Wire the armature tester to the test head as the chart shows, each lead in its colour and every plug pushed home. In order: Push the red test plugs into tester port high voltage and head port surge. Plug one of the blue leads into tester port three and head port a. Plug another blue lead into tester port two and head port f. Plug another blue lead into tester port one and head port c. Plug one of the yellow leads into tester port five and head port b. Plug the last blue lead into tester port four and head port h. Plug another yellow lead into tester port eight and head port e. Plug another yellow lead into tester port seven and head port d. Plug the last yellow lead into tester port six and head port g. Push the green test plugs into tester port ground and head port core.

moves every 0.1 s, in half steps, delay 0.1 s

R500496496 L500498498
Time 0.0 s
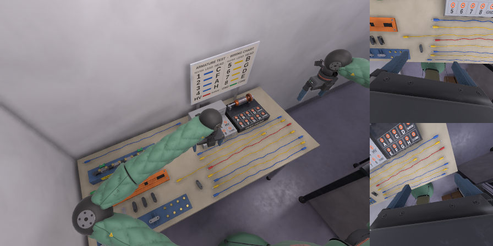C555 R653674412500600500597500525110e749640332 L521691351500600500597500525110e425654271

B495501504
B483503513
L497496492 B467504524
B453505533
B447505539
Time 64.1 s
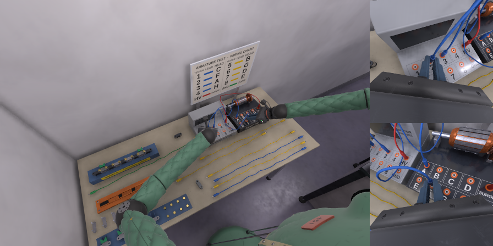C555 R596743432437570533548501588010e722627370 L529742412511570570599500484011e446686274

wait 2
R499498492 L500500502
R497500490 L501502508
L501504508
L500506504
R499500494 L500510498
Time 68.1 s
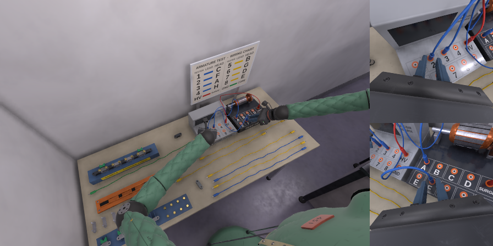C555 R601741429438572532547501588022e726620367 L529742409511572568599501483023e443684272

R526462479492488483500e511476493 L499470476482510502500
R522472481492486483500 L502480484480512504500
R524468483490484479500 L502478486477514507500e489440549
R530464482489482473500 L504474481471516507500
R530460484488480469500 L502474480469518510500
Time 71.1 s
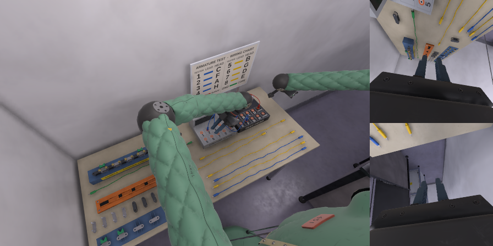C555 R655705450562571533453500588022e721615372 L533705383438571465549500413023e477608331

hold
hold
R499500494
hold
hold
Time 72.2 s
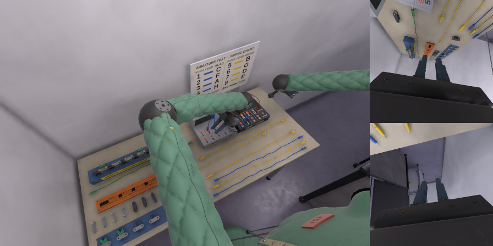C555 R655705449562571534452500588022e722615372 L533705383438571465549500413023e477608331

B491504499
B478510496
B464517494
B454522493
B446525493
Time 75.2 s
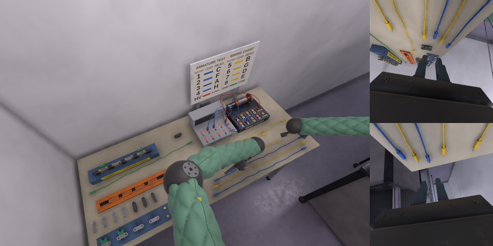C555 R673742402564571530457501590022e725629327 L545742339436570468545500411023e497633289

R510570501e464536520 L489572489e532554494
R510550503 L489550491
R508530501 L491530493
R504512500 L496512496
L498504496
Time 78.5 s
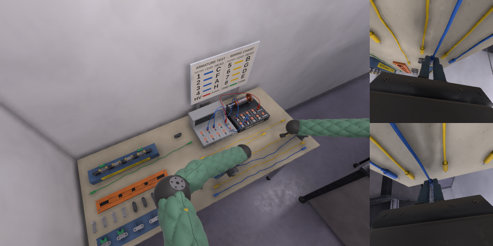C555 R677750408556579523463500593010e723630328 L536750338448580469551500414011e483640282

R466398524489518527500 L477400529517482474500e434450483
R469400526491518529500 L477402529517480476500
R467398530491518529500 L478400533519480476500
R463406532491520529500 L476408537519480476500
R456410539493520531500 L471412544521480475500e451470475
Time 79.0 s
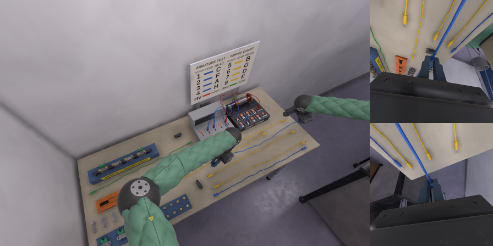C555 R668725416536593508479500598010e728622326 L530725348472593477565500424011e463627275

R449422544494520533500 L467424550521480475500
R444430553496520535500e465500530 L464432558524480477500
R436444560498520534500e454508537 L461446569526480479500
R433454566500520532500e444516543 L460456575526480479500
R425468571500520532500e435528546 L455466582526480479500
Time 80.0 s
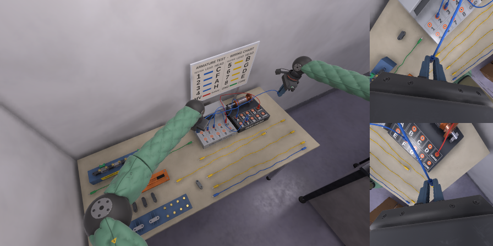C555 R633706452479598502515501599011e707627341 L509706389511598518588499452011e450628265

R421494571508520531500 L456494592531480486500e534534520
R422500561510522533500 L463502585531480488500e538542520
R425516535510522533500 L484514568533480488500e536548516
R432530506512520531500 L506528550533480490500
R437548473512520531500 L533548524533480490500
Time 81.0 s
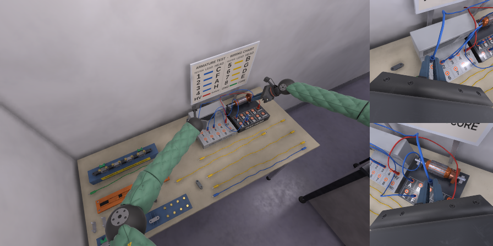C555 R601726452439573532546500589011e706644337 L516727410511573568599500484011e456653261

R493578471 L520580484508496499500
R500564480500502502500 L511562487
R501538490 L503536492
R501518494 L501518494
hold
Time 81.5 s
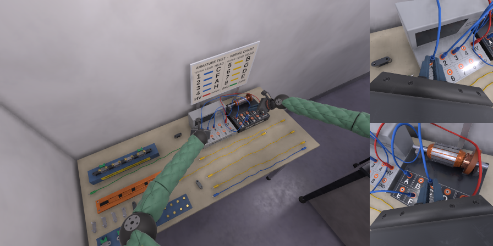C555 R601741448438571534548500588011e705651334 L519741408510570570599500485011e461664259

L500498496
R500494498
hold
L502498496
R498500498 L502502498
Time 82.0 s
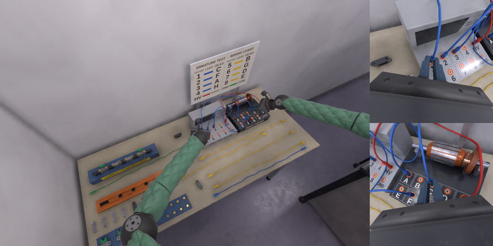C555 R601742448438571534548500588011e704652334 L519742408510570570599500485011e461664259

R496502498 L504508500
R496506498 L502512500
R498510498 L502514498
R500514496 L500516496
R500516496 L502520496
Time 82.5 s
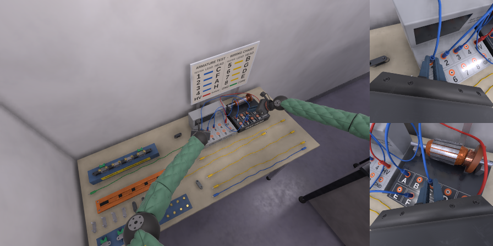C555 R600745449438571534548500588011e703654334 L519745408510570570599500485011e463666259

R500522496 L502524496
R500530496 L502528496
R500530496 L500528496e530504519
R500532498 L500528496e526502519
L500526496
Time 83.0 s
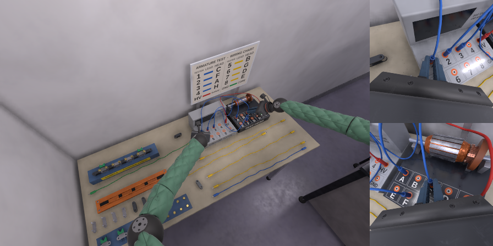C555 R600748449437569535548500588011e700658334 L519748408511569572599500485011e466667260

R500522498498500496500 L500524496
R500508498 L500510496
R500494498 L500496496
R500490498 L502494496
hold
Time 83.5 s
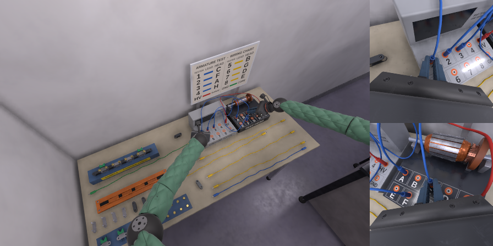C555 R600748449437570533548501588011e701657334 L519748409510570570599500485011e465667260

hold
R500490496502500500511 L502494496500500500512
hold
hold
R500492496
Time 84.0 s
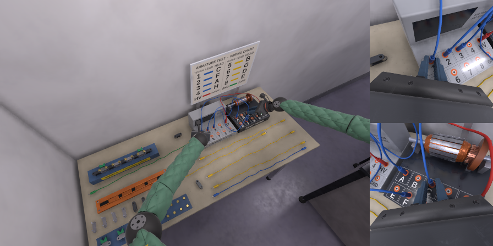C555 R600747449438570534548501588022e702656334 L519748409510571570599500485023e464666260

hold
hold
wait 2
L500496496
L499496494
hold
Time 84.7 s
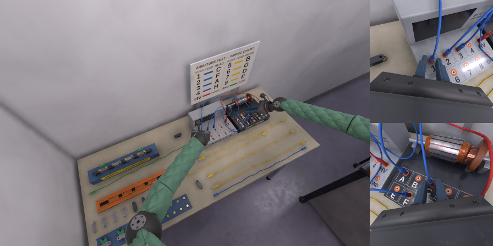C555 R600747449438570534548500588022e702656334 L519748408510571570599500485023e464666259

L501498494
hold
hold
R507484493e489500507 L498484486
R517470488 L497470474500502500500
R530450482500500496500 L494452460494504501500
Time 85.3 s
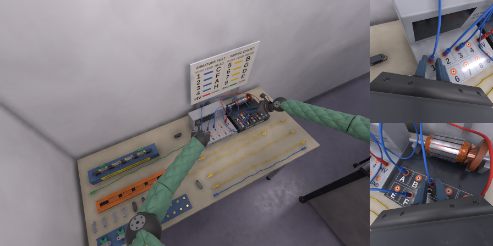C555 R601746448438570534548500588022e705653334 L519746407510571570599500485023e461666258

R536442476497496490500 L495442452488508501500
R538440476492490483500 L495444454480516504500e472428517
R534450476487484475500 L494458462472522505500
R530458482487482471500 L495466470469524508500
R528464485486482469500 L495472472469524508500
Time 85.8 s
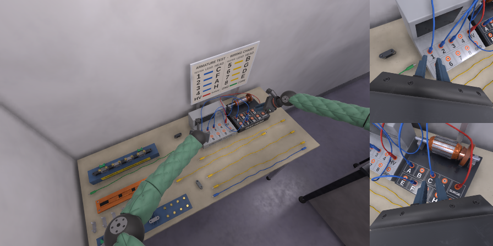C555 R610733443446580525541500591022e711641334 L517734397515581557596500473023e452649259

R528468485488482469500 L497472472469526510500
R528468485488482469500 L497470472469526512500
R530476482490482467500 L499472470469524514500
R530482484492484467500 L499476472472524515500
R531488486492484467500 L499484472472524515500
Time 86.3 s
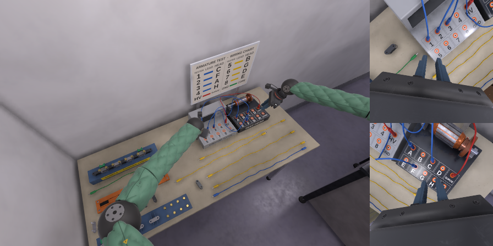C555 R618727440467594509526500597022e709635337 L517728391516594530588500453023e454638265

R533494488492482469500 L501488474472524517500
R533500490494482468500 L503494475472524519500
R535504492496482466500 L505496475474524521500e564484551
R535506492496484466500 L507502475476524521500
R535510490496484466500e453506525 L507506475476524521500
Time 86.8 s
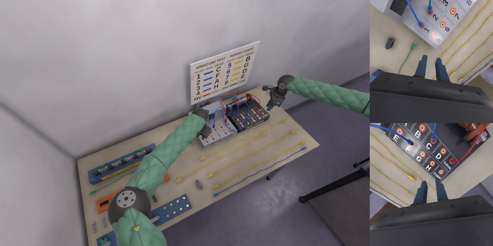C555 R627727438495600501511500599022e704633341 L517727385503600504576500435023e463632274

R535514492498484468500e454508523 L507510477476522523500
R535516492500482468500e456510521 L512512479479524525500
R538518494502482468500 L514518478481524524500
R535518492502482468500 L514520478481524524500
R535518492502482466500 L514522478481524526500
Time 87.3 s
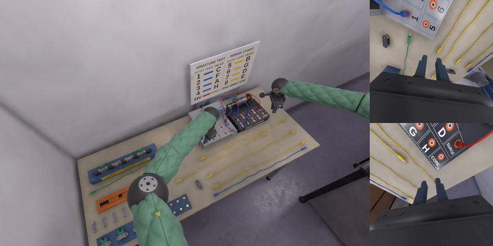C555 R636732437523597501495500600022e700633344 L520731380482597486560500420023e477631282

R536516494504484467500 L514520478483524528500
R536518494504484467500 L516520478483524528500
R535518492506482467500 L514520478485524528500
R533518492507482469500 L514520478487522528500e588520528
R535522492508482467500 L514522478487524530500e587526522
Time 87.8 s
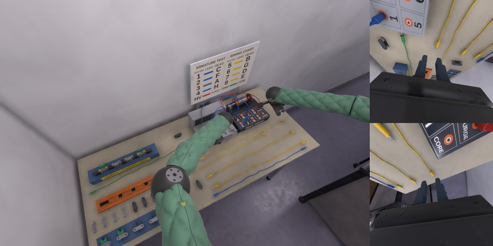C555 R646738436550586510480500598022e697635345 L524738375455587479542500409023e492632288

R538530494509484469500 L512526479489524531500e578550509
R538540496509484471500 L509540477491522529500e573568502
R534550498508488479500 L502554478493518523500e566576495
R524552501505492487500 L494558483496512515500e553582488
R514540502 L490546487e539568488
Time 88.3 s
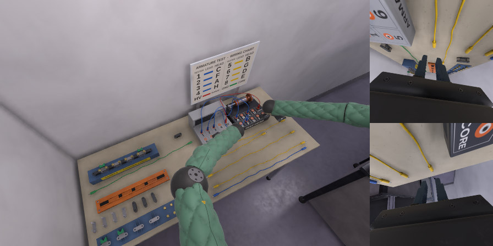C555 R655749435566572523467500594022e693640345 L526749371433572483525500403023e503644287

R506524501 L493532491500502502500
R504508500 L495512494
R502500496
hold
hold
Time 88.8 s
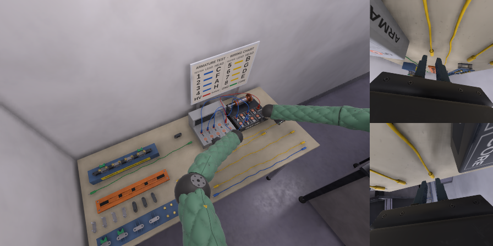C555 R656754436567571524467500594022e692642345 L525755370431571484523500403023e504648286

R508506501 L489506495
R515516504 L479516492502498500500
R521522506 L473524491
R521522506 L475524491500498500500
R519518504e470520505 L479520490
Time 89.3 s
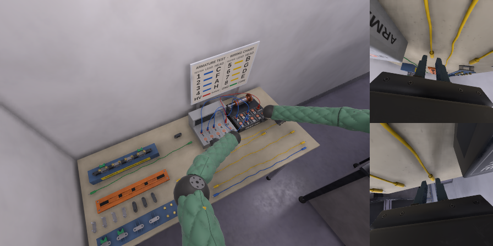C555 R660759437567571523467500594022e691644345 L521759369432571483524500403023e503651285

R512514503502498500500 L487514491e525536491
R506506501 L491508495e525536491
R504502498 L495504494e527534493
hold
hold
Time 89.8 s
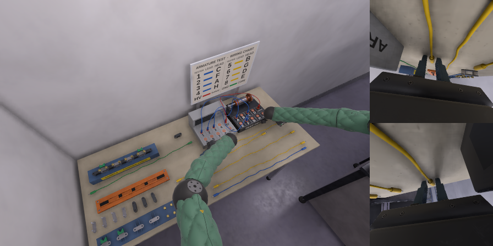C555 R662762438567570525466500594021e690645345 L518762368432571483524500403023e502655283

hold
R500498498500500500479
hold
hold
hold
R500498498500500500500 L500500496
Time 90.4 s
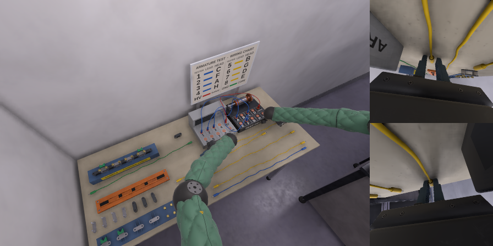C555 R662762438567570524466500594011e689645345 L518762368432571483524500403023e502656283

hold
L500500496500500500478
hold
hold
hold
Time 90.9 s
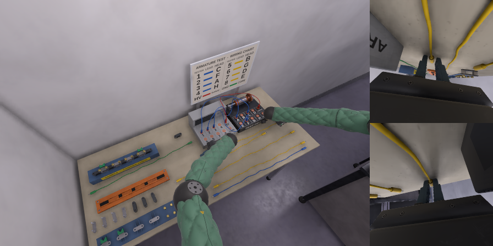C555 R662762438567570524466500594011e689645345 L518762368431571483524500403011e502656283

hold
hold
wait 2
R494478499499504506500 L498480498503496494500
R486456500496508515500 L496460502504490485500
R478424502493514523500 L493430507507482477500
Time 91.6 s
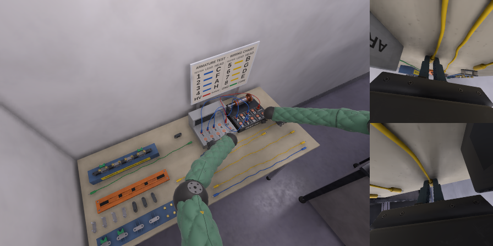C555 R661760438565572523467500595011e691643345 L518760369433573482526501403011e498653283

R474406501491516529500 L493416507509478473500
R472394501491518531500 L489404509513476470500e447462496
R472392503492518535500 L487404510513476470500e447462490
R472396505492518535500 L487406510515476470500e448468488
R475400509494518533500 L487408510515476470500e450478484
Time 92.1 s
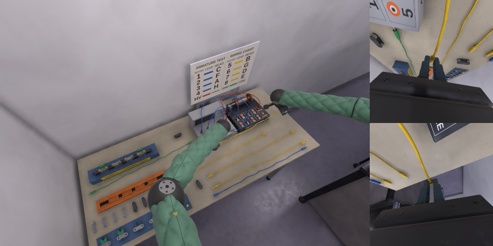C555 R655736440546589509482499598011e702632343 L516738372457588480544501410011e477642279

R469408512496518533500 L485410514517476472500e454480483
R461414514496520535500 L484416518517476472500e460484482
R452422522498520536500 L483422524519476474500e468486485
R449432526498518534500 L479430531519476474500
R441446531500518534500 L476440539521476475500
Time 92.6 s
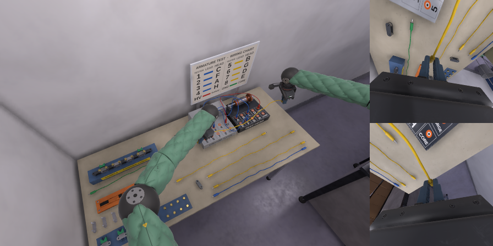C555 R645715445518598501499500600011e705626342 L512717377484598488563501422011e462636272

R432454536502518534500e451510526 L471448548523474475500
R424466543504518534500e439514531 L468460554524476477500
R415472548504518536500 L463466563526476479500
R413484548504518534500 L464476571526476481500
R415488546506518534500 L464484573526476481500e528516515
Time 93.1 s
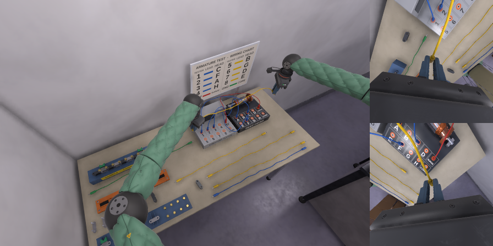C555 R626706456487599501515501599011e696629347 L504707392505600507578500438011e457637268

R421496533508520533500 L471492568528476483500
R431504514510520535500 L480496559530476482500
R444516484512518533500 L502506538530476484500
R457524461512518533500 L518514518531476486500
R471536435512518533500e545530469 L538524500531476488500
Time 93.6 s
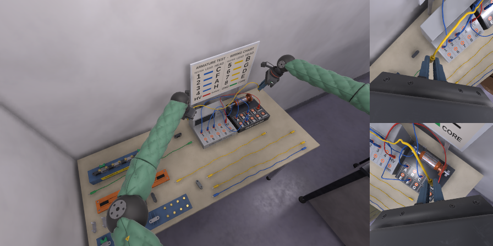C555 R608708461460591513531500595011e698635344 L500707407516593533590500456011e456644265

R481546420512518533500e556528459 L553532484531476488500
R486552411514518531500 L569540472533476488500
R483556417513516529500 L571544466531478490500
R473566439511512523500 L574554463529478493500
R464576464508508517500 L566562464527480493500
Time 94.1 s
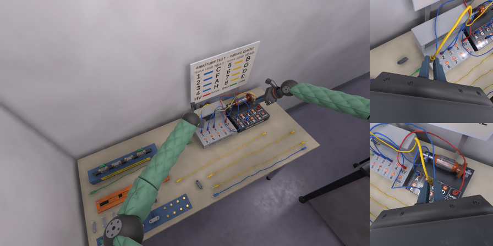C555 R602721442441575530546500589011e714640333 L515717402515579560597500476011e453661254

R457580493 L549578468520486496500e538582476
R457574509502502504500 L529586475512492499500e539566486
R461552514 L514580482
R473532509 L506566485
R482514504 L503540490
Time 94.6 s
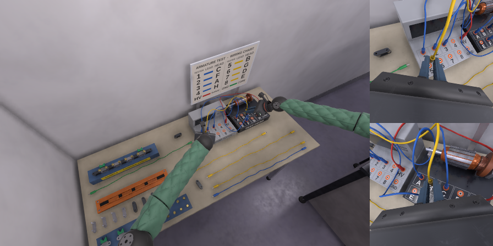C555 R592740442437570534548501588011e704652335 L524737397510570570599500485011e459677247

R490504501 L501520492
R496500498
hold
hold
hold
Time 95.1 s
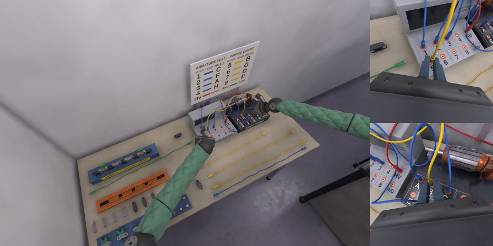C555 R591742443437570534548500588011e702653335 L525742396510570570599500485011e460679246

hold
hold
R500492496
hold
L500496498
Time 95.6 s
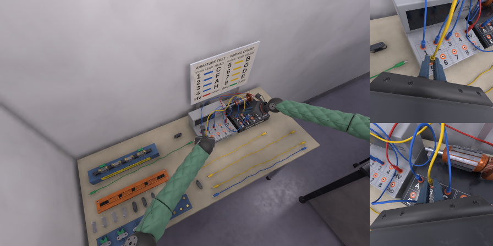C555 R591741443437570534548500588011e702653335 L525742396510570570599500485011e460678246

hold
hold
R498498498 L504500500
R496502498e473512511 L504506502
R496506498e471514511 L504512500
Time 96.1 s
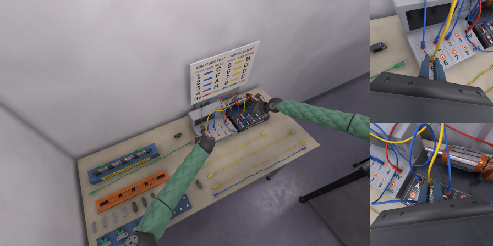C555 R590742443437570534548500588011e702653336 L525743396510570570599500485011e461679247

R498508498e473520507 L502514498
R498512496 L502516498
R498516496 L500518496
R500522496 L500526496
R500528496 L500530496
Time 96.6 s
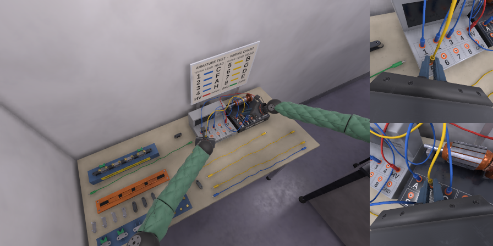C555 R590746444437570534548500588011e700655336 L525747397510570571599500485011e463681247

R500528496 L500530496
R498530496 L500532498
R498526498 L500528498
R500522496 L500522498
R500508496 L500508498e504488518
